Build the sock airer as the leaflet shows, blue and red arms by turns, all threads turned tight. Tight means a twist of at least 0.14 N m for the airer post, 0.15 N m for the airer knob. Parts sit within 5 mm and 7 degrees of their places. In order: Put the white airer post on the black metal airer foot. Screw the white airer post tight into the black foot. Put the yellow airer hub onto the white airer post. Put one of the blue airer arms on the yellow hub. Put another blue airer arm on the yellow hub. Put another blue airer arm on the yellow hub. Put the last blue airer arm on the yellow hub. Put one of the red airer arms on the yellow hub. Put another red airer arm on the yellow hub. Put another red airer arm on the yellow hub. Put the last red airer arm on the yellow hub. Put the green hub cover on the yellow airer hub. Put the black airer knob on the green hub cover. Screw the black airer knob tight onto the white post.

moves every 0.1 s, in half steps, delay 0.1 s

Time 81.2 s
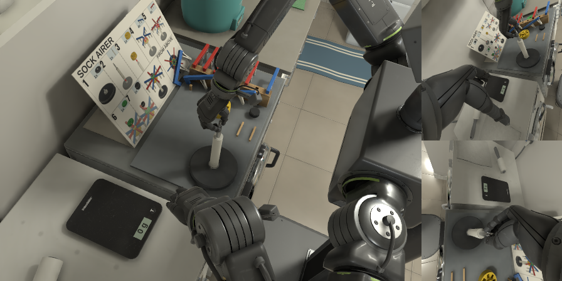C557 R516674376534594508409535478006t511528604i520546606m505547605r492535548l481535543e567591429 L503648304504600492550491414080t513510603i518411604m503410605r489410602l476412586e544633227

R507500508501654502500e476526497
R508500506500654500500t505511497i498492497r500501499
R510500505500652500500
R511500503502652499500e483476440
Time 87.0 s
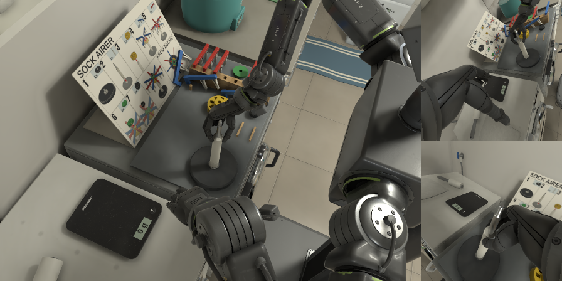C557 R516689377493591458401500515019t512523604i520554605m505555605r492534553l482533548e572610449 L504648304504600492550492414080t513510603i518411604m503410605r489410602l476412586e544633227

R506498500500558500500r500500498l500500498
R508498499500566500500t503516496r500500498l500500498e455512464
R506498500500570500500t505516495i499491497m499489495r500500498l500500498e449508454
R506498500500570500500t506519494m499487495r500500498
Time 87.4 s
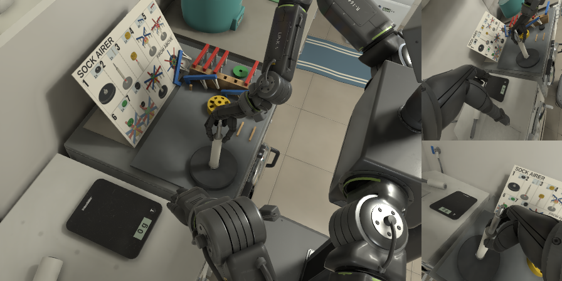C557 R516689376481591462411500545019t509523604i520553605m506556606r492534550l482533546e566612444 L504648304504600492550492414080t513510603i518411604m503410605r489410602l476412586e544633227

R508498499500570500500t508521493i498490496m499486494r499501498l500501498e443506436
R509498501500566500500t508522493m499485494e448486426
R507498502501548502500t509521493i497490496e461482439
R507498502503528501500t510521493m498484493r500501499l500501499
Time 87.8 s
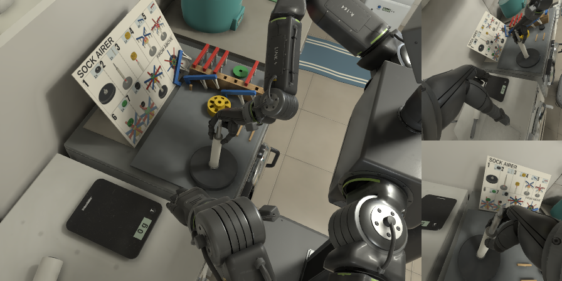C557 R516689376469591471433501575018t508524603i521552605m507557606r491535548l482534544e558611433 L503648304504600492550491414080t513510603i518411604m503410605r489410602l476412586e543633227

hold
Rt512521493r500501499
hold
hold
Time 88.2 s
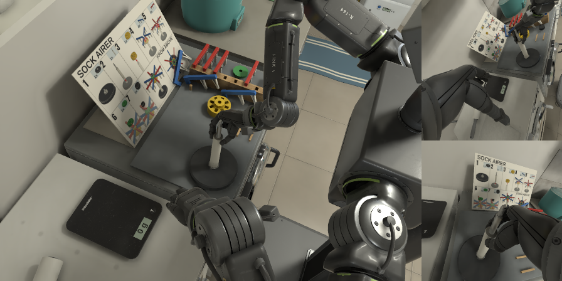C557 R516689376466591475440499580018t508524603i520552605m506557606r492536547l482535543e556610431 L503648304504600492550492414080t513510603i518411604m503410605r489410602l476412586e544633227

R506498504500500500500t507511498i499495499m499491497
R506498504500492500500t499500500i500501500m500499500
R504498507499460498500t500499500m500501500
R502500508499426498500t500499500i500502500m500502500
R501500508499398498500t500499500i500501500e581510598
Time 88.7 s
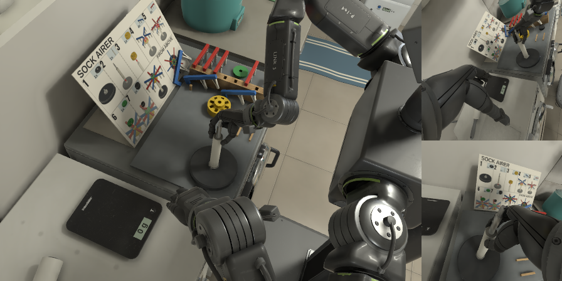C557 R516689376472591470427500569022t508522604i521555605m506559607r492536547l482535543e560610436 L504648304504600492550492414080t513510603i518411604m503410605r489410602l476412586e544633227

R500498506498392501500t499498500i500502500m500503500e584508590
R501498504499418503500t501492500i499509500m500507499r500499503l500499502
R501496502499452503500t503492500m499505499l501498503
R502496499t504495500r500498504l500498504
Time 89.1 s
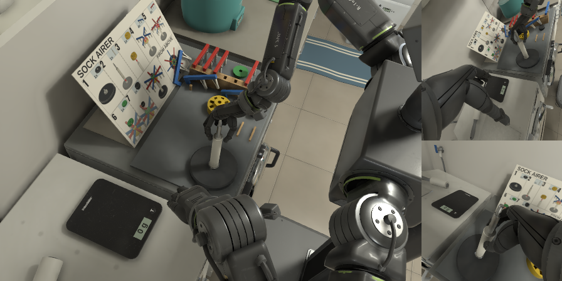C557 R517689377489591460404501527035t509515604i520562606m506564606r492535549l482534545e570611447 L504648305504600492550492414080t513510603i518411604m503410605r489410602l476412586e544634227

Rr500499505l500500503
Rl500500503
Rm500499500
Rt501505501i500495500m500494500r500500502l501500502
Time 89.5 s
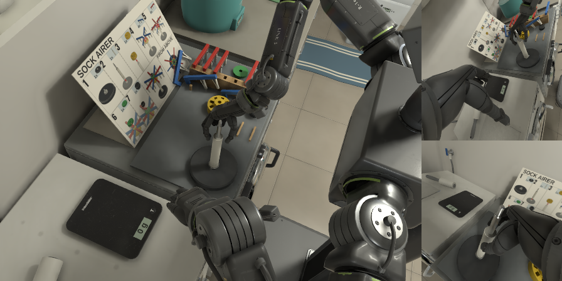C557 R516689377490591459403501525038t512514604i520564605m505565606r492534554l482533549e571610448 L504648304504600492550492414080t513510603i518411604m503410605r489410602l476412586e544634227

hold
Ri500495500m500494500
Rt500505500i500494500m500494500
Rt500505500i500494500m500494500
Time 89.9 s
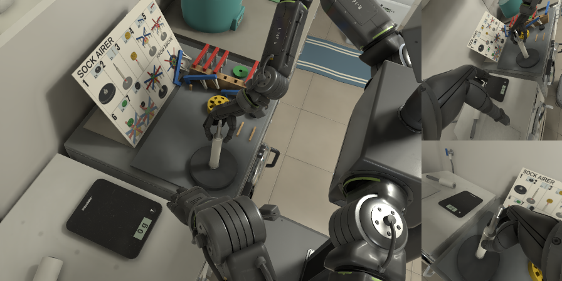C557 R516688377490591459403501525026t512519605i520558606m505557606r492534555l482533550e571610448 L504648304504600492550492414080t513510603i518411604m503410605r489410602l476412586e544634227

Rt500506500i500494500m500499500
Rt500501500i500498500m500497499
Rt501509497i500495498m500493497r500500499l500500499
Rt501517495i499492497m500490496r500500497l500500498
Rt501517494i499491497m500490496
R504498501500512500500t501517495m499489496r500500498l501500498
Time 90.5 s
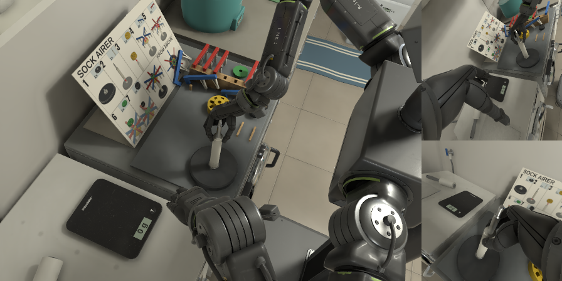C557 R516689377490591459403501525019t513523604i520554605m506556606r492534553l482533548e571610448 L504648304504600492550492414080t513510603i518411604m503410605r489410602l476412586e544634227

R506498500500536500500r500500498l501500498
R506498500500560500500r500500498e458512468
R508498499500574500500t502518495r500500498l500500498
R508498499501580502500t505520494i498490497m500487495r500500498l500500498e437506436
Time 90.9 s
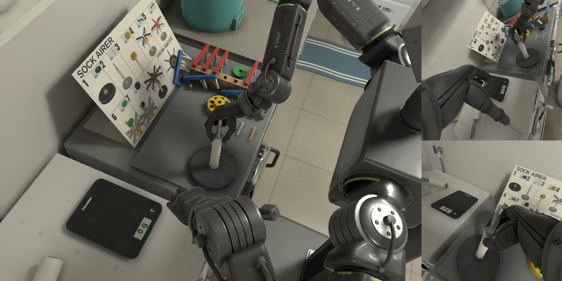C557 R516689377482591462410501544019t510523604i521553605m505556606r492534551l483533546e566612444 L504648304504600492550492414080t513510603i518411604m503410605r489410602l476412586e544633227

R508500499501580502500t507521493m500486494r500500498e435490418
R506500500501568502500t509522492i497488496m499484493r500501498l500500498e445484423
hold
Rt513521493l500501499
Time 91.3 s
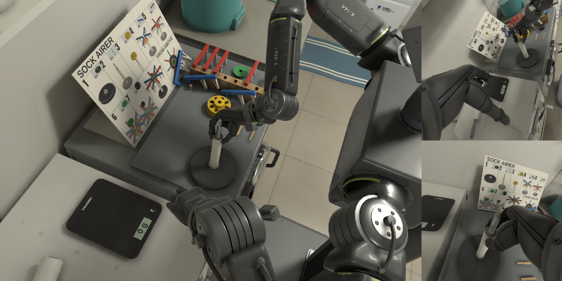C557 R516688376468591472435501576017t505525603i521553605m506557607r492534549l482533544e557611433 L503648304504600492550492414080t513510603i518411604m503410605r489410602l476412586e544633227

R506500504500508500500t515521493m498482492r500501499
Rt517521493
hold
Rt513516496i497491497m500487495
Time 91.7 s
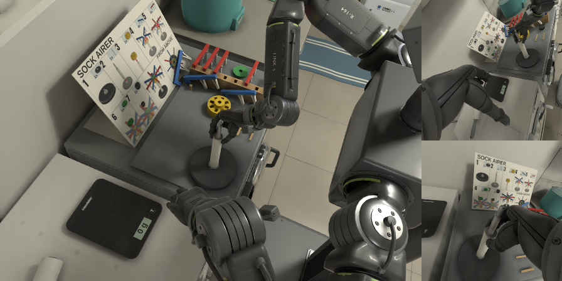C557 R516688376467591474439500579017t505525603i521553605m505556606r492535548l482534543e557610432 L504648304504600492550492414080t513510603i518411604m503410605r489410602l476412586e543633227

Rt504506499i499497499m500496499
Rt500499500i500501500m500501500
Rt500499500m500502500
Rt500499500i500501500m500502500
Rt500498500i500501500m500503500
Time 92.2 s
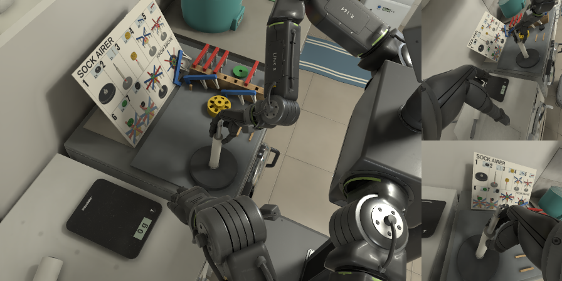C557 R517688377467591474440500580021t505523603i522556606m505558607r492535548l482534543e557610432 L504648304504600492550492414080t513510603i518411604m503410605r489410602l476412586e544633227

Rt501494500i499506499m500505499r500499501l500500501
Rt505487500i499511499m500509499r500499504l500500503
Rt505487501i499514500m500511499r500499503l500499502
Rt505491501i499509500m500507500r499501504l500499504
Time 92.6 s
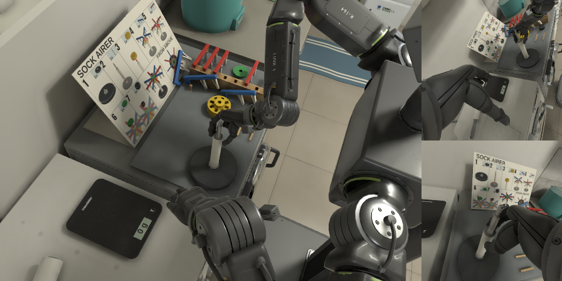C557 R517689377467591474440500580038t508514604i521564605m505566606r492534550l482534545e557611432 L504648304504600492550492414080t513510603i518411604m503410605r489410602l476412586e544633227

Rm500503500r500500503
Rr500500503l500499503
Rt501500500
R503498501r500500502
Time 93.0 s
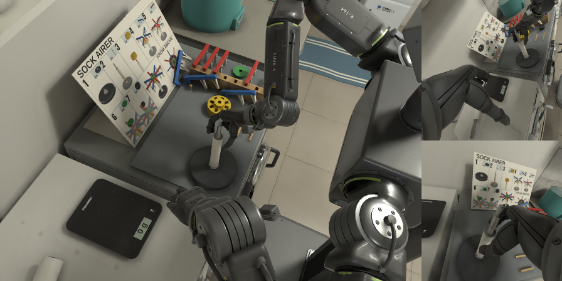C557 R517689377467591474440500580050t512508604i520570605m505570606r492534554l482532549e557611432 L504648304504600492550492414080t513510603i518411604m503410605r489410602l476412586e544633227

R505492503l501500501
R513468508e518456496
R525440519500498500500e544416498
R530424547503492497500e576404528
R531428574504480494500e607424564
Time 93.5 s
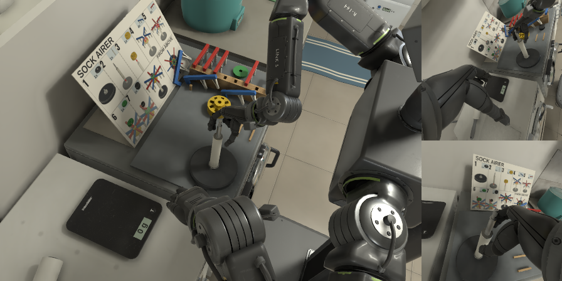C557 R518683379467591474439500580050t512508604i520570605m505570606r492534555l482532550e562601433 L503648304504600492550491414080t513510603i518411604m503410605r489410602l476412586e544633227

R522478604511458488500e619484606
R511534625516436484500e622556635
R502580634523418482500e620610640
R499600637530408484500e615632620
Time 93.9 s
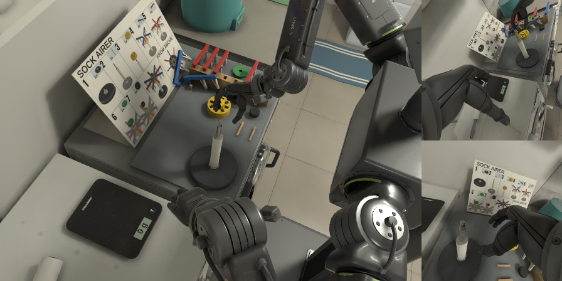C557 R521681395479594473422501562050t512508604i520570605m505570606r492534556l482532550e581604453 L504648304504600493550492414080t513510603i518411604m503410605r489410602l476412586e543633227

R500610635535402486500e608624593
R505610631537400492500e592606562
R508610628535406497500e575590543
R509606623532416500500e557576527
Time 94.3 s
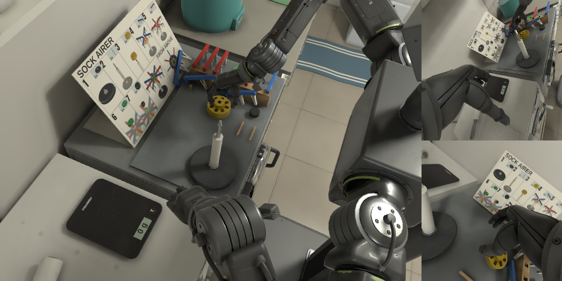C557 R521698416499599486401501512050t512508604i520570605m505570606r492534556l482532550e597622466 L504648304504600492550492414080t513510603i518411604m503410605r489410602l476412586e544633227

R508592607524436503500e535564516
R507574584518456503500e522548510
R505544553509476503500e515532506
Re509518503
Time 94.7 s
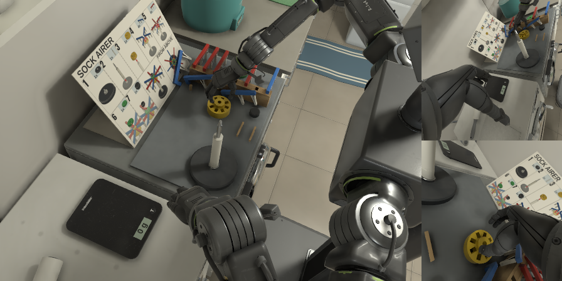C557 R522713433501600498403500477050t512508604i520570605m505570606r492534556l482532550e602631468 L504648305504600492550492414080t513510603i518411604m503410605r489410602l476412586e544633227

hold
hold
hold
hold
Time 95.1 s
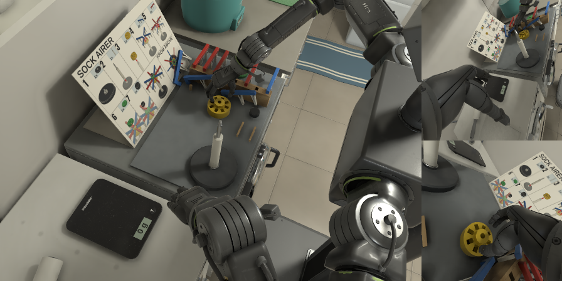C557 R522714435500600499403500474050t512508604i520570605m505570606r492534556l482532550e603632468 L504648304504600492550492414080t513510603i518411604m503410605r489410602l476412586e544633227

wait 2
R501500497
hold
R501500497
R501498497
hold
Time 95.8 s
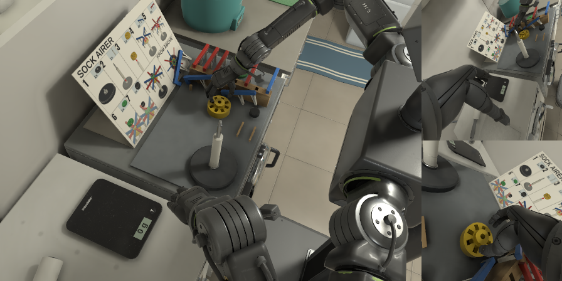C557 R522715435500600499403500474050t512508604i520570605m505570606r492534556l482532550e602632468 L504648304504600492550492414080t513510603i518411604m503410605r489410602l476412586e544633227

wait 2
R502514499
R502528499e496528501
R502540499e497538499
R502540499e496532499
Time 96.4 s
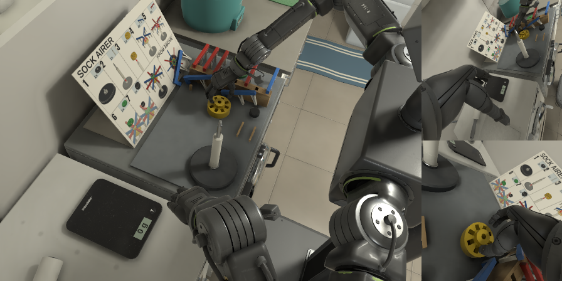C557 R521717435500600500403500474050t512508604i520570605m505570606r492534556l482532550e602635468 L504648304504600492550492414080t513510603i518411604m503410605r489410602l476412586e544634227

R502528499503500501500
hold
R502504499
hold
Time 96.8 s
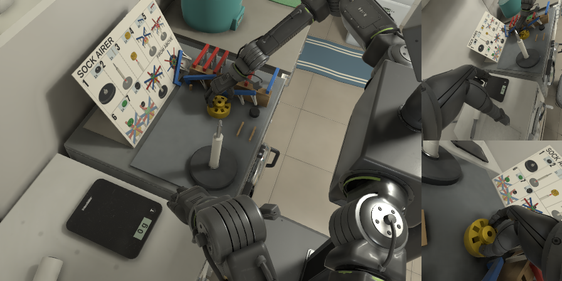C557 R521722435500600500403500474050t512508604i520570605m505570606r492534556l482532550e601638468 L504648304504600492550491414080t513510603i518411604m503410605r489410602l476412586e544633227

hold
hold
Rt500505500i500495500m500495500
hold
Rt500505500i500495500m500494499
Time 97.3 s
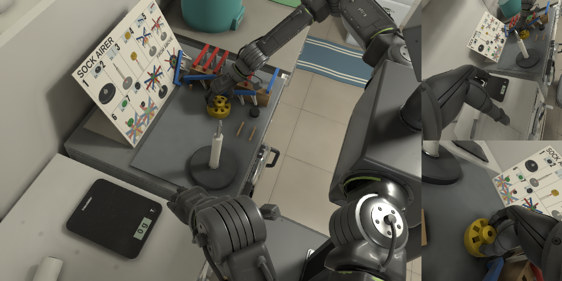C557 R521722435500600501403500474043t512511604i520567605m505567606r492534556l482532550e601638468 L504648304504600492550491414080t513510603i518411604m503410605r489410602l476412586e544633227

Rt500504500i500495500m500494499
Rt500504500i500495500m500495500
Rt500504500i500495500m500496500
Rt500504500i500495500m500496500
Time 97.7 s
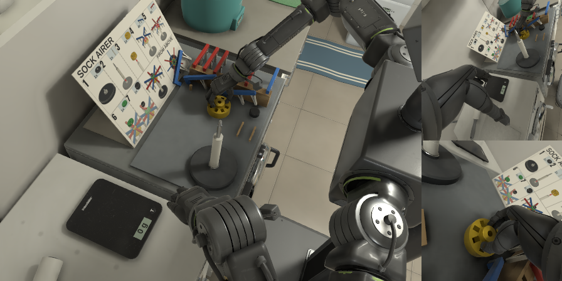C557 R521722435500600501403500474032t512516604i520561605m505561605r492534556l482532550e601638468 L504648304504600492550492414080t513510603i518411604m503410605r489410602l476412586e544633227

Rt500504500i500495500m500495500
Rt501500500i500499500m501500500
Rt501505499i500499499m500499499r500500499
Rt501510498i499497499m500497498r500500497l500500498
Rt501513497i499495499m500495498
R502486499t500511498l501500498
